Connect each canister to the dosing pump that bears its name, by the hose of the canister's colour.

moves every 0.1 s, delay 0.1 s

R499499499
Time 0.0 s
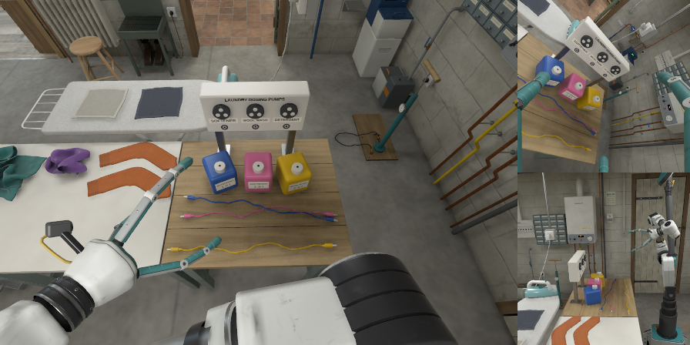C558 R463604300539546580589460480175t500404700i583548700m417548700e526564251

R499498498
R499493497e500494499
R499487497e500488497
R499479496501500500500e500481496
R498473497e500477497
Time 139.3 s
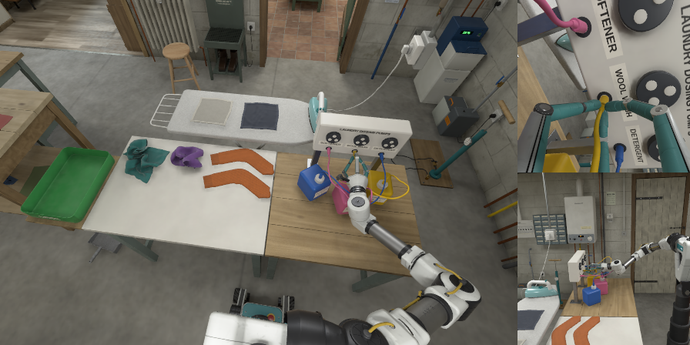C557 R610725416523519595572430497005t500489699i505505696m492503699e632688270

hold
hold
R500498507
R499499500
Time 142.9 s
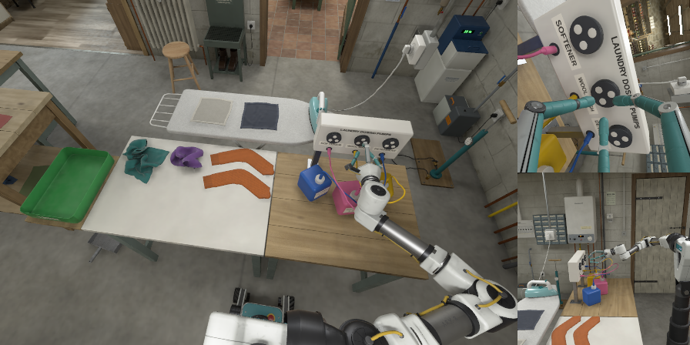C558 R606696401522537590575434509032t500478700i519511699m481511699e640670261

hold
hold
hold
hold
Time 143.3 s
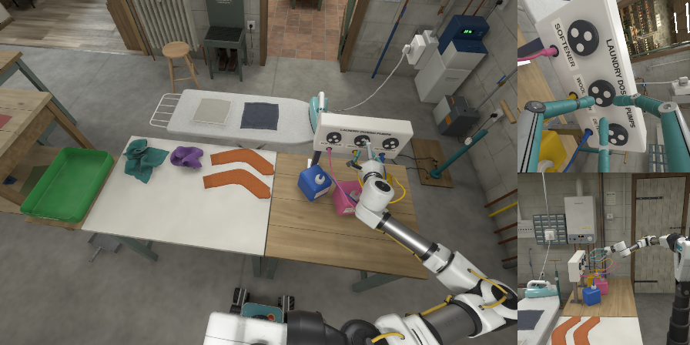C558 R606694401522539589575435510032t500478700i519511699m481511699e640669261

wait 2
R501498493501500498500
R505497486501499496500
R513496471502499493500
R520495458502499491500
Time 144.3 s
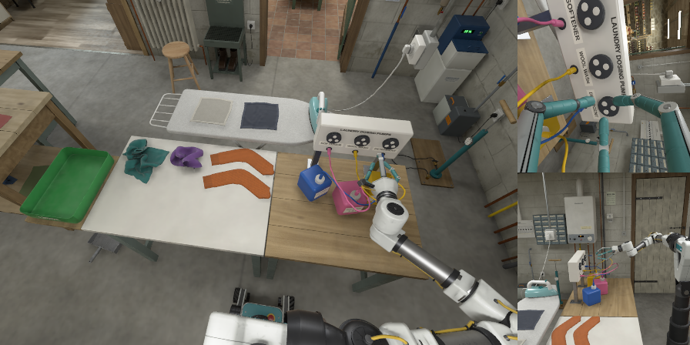C558 R618692379527531591563422508032t500478700i519511699m481511699e644660236

R536501422499499483500e491450416
R534508423497499483500e484452422
R530519425495499484500
R527530427492499484500
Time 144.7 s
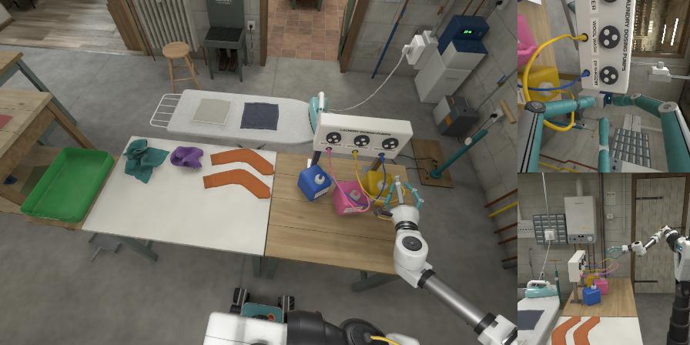C557 R631695352532527591545412511032t500478700i519511699m481511699e640645212

R523540430490498485500
R519547434488496485500
R514555440486495486500
R508561447485493487500
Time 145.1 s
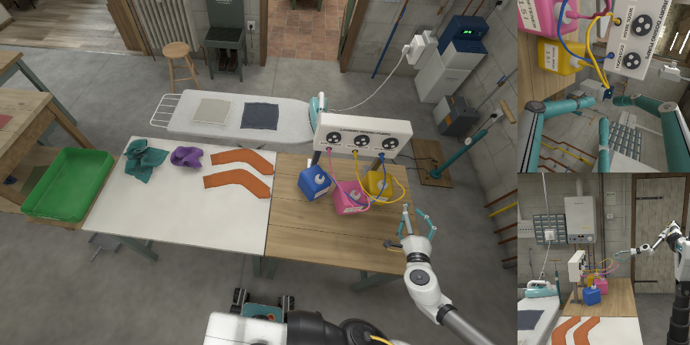C557 R637708334534532588532408521032t500478700i519511699m481511699e635636199

R499567459486490489500
R490572471487487491500
R481575484488485493500
R474577495489484495500
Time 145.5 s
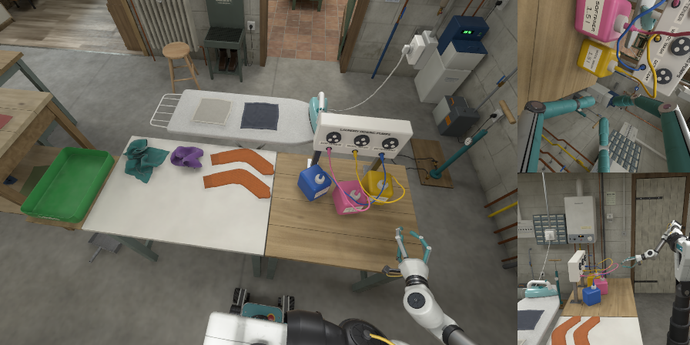C557 R635731323527541587518409537032t500478700i519511699m481511699e636638201

R468576505490485497500
R464574514492487498500
R462567525494489499500
R461560536496490500500
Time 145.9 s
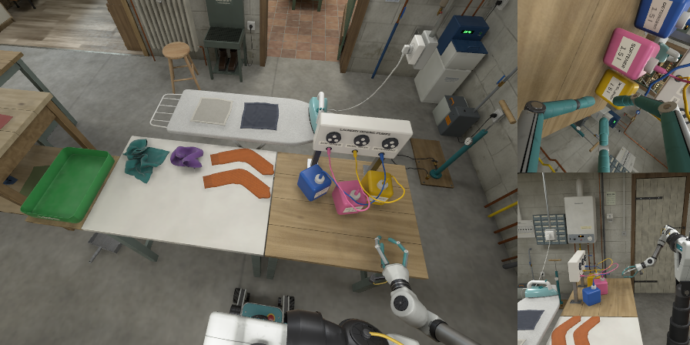C557 R623758328514548586508413548032t500478700i519511699m481511699e641651216

R462549549499491501500
R463538559502492500500
R466526562504493500500
R470518558504494499500e495536549
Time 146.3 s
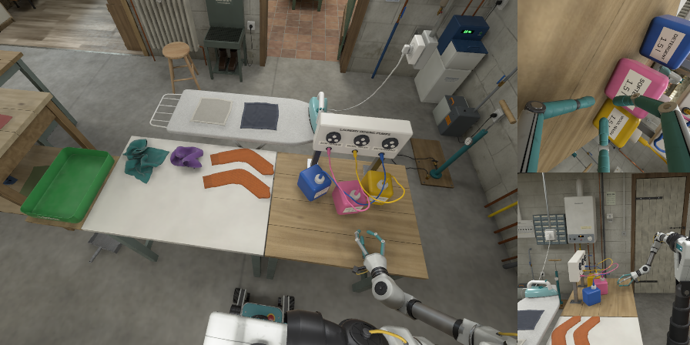C557 R612769343507547588505412547032t500478700i519511699m481511699e643667234

R477510546504496499500
R484505533503497499500
R490502519
hold
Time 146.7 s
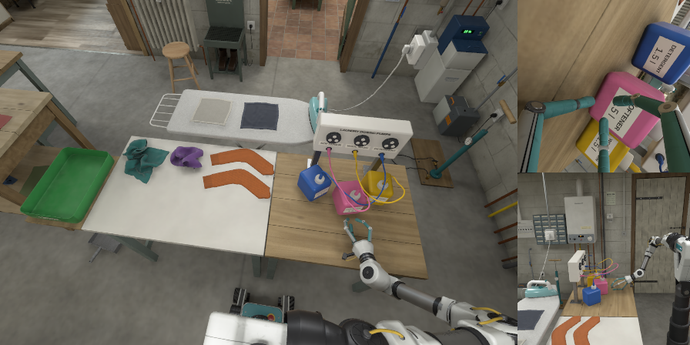C557 R607772355504544590502410544032t500478700i519511699m481511699e641674243

hold
hold
hold
R499499504
R499499510
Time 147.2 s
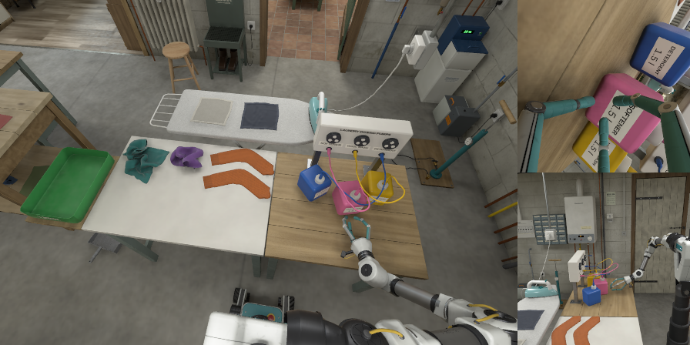C557 R606772356504544590502410544032t500478700i519511699m481511699e641675244

R500498517
R500498521
R500498522
R501498521
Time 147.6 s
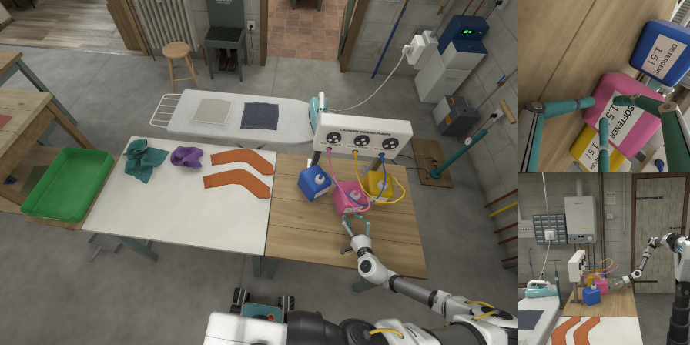C557 R607773361504544590502410544032t500478700i519511699m481511699e641676247

R500498520
R501498522
R501498524i503506503
R501498524i504507504m499501501
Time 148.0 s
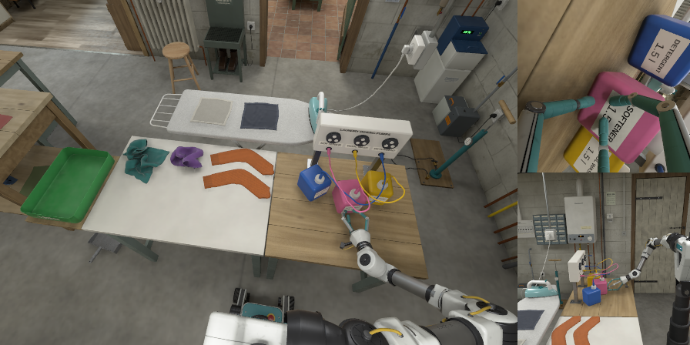C557 R607773367503544590502410544028t500478700i517506697m481510699e640678251

R501498522i504508504
R500498518i504509503
R500497513i504509503m498502501e498501509
Ri504510502e499499506
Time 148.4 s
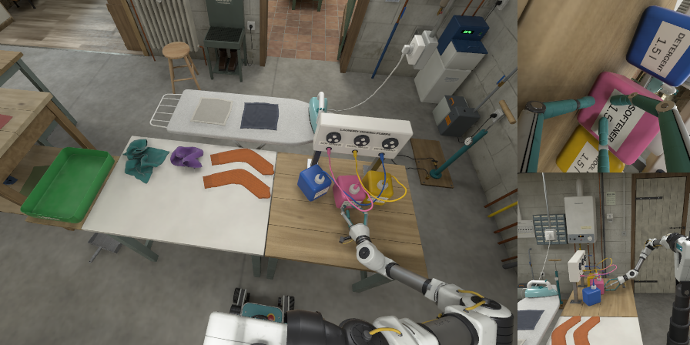C557 R607773373503544590502410544030t500478700i519508699m481510699e639679254

hold
Ri503510502
Ri503510502
hold
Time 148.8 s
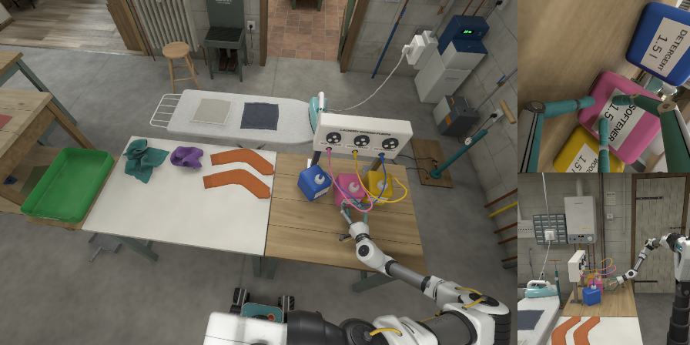C557 R608773374503544590502410544033t500478700i520511700m480512700e639679254

Rm501500500
R498498498i502506501
R498498494i501505501
R498498485i501503500
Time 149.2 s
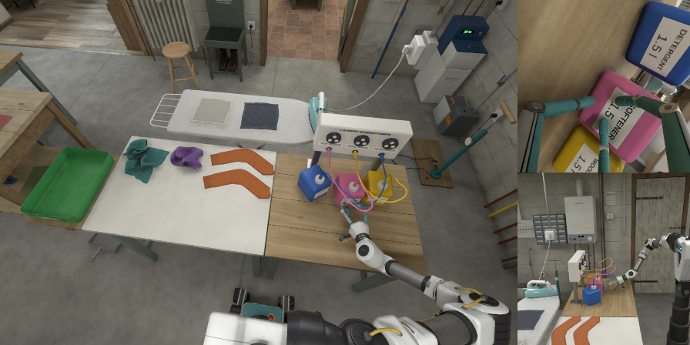C557 R608773374504544590502410544035t500478700i521517701m481512700e639678254

R497498474m500499500
R497498462t500494500i503497499m495502500
R497496454t500493500i504497499m494503500
R499493447t500494500
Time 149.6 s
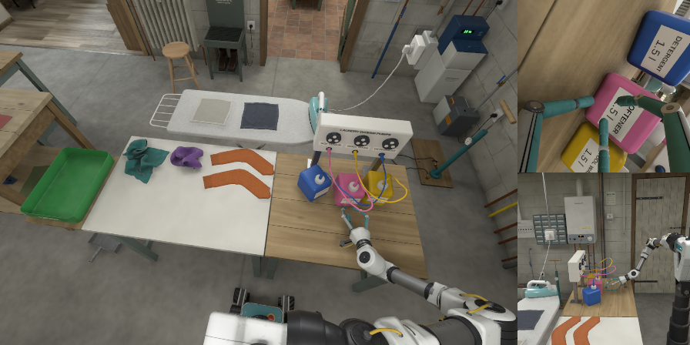C557 R607773364504544590502410544042t500473700i524515700m477513700e640676248

R502489444
R504486443
R506484445
R505485452
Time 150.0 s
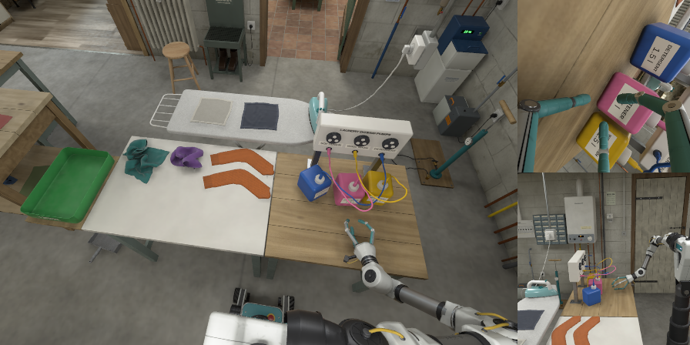C557 R609769347504544590502410544046t500470700i525515700m475515700e643670236

R503489463
R501492476
R500495487
hold
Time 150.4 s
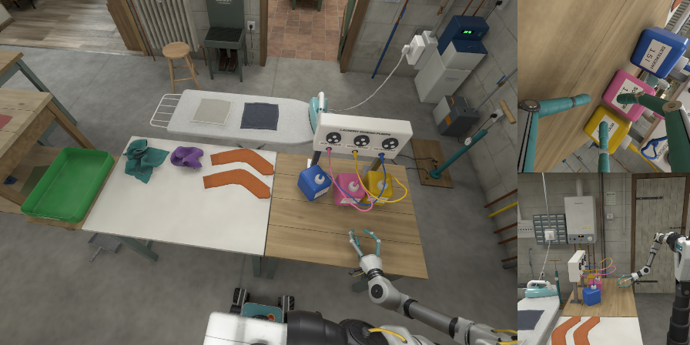C557 R610767337504544590502410544046t500470700i525515700m475515700e643665230

hold
hold
hold
hold
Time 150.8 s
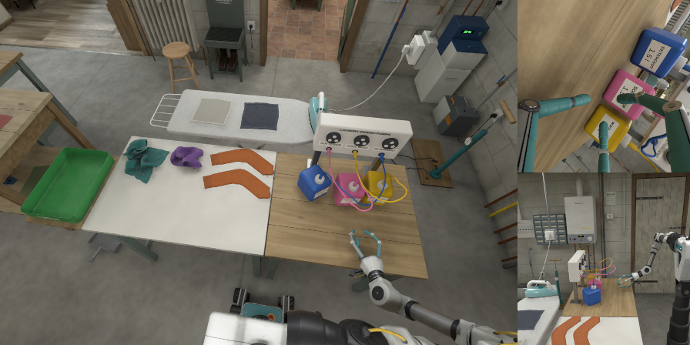C557 R610766337504544590502410544046t500470700i525515700m475515700e643664230

hold
hold
hold
hold
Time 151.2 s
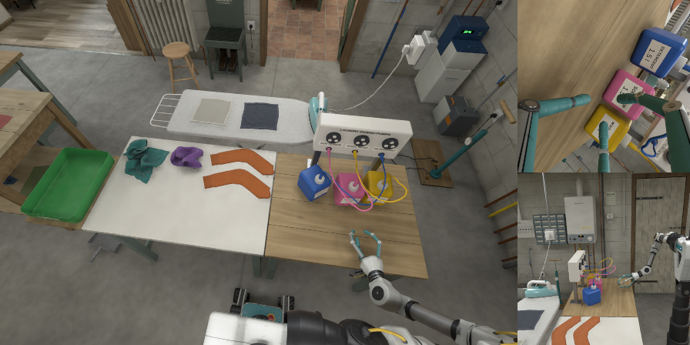C557 R610766337504544590502410544046t500470700i525515700m475515700e643664230

hold
hold
hold
hold
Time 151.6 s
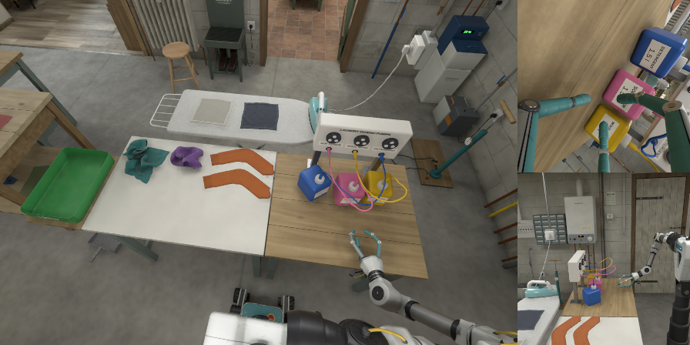C557 R610766337504544590502410544046t500470700i525515700m475515700e643664230

done
